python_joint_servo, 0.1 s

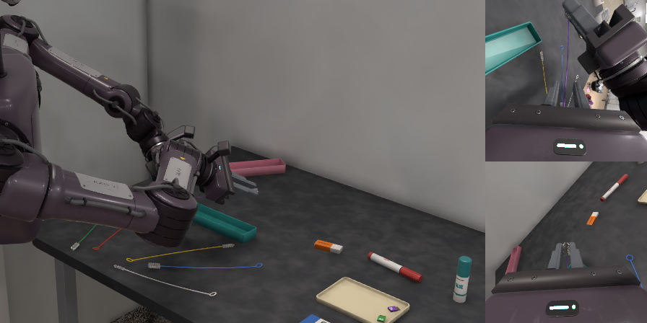R joints 67 -10 -90 72 -18 -67 -50, 573 249 133, 84 24 -49, 2 -91 -42, 14. L joints 44 98 -71 120 -19 26 122, 431 261 117, 40 -72 -57, -14 -66 74, 27. Torso joints 698. Camera 232 -1361 889, 18 90 -39, 98 -18 3
right.servo_j([1.174, -0.170, -1.568, 1.260, -0.318, -1.163, -0.880])
right.gripper.move(0.014)
left.servo_j([0.770, 1.707, -1.242, 2.095, -0.329, 0.453, 2.125])
left.gripper.move(0.027)
torso.move(0.698)

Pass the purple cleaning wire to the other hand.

right.gripper.move(0.010)
left.servo_j([0.770, 1.708, -1.242, 2.093, -0.330, 0.456, 2.126])
left.gripper.move(0.023)
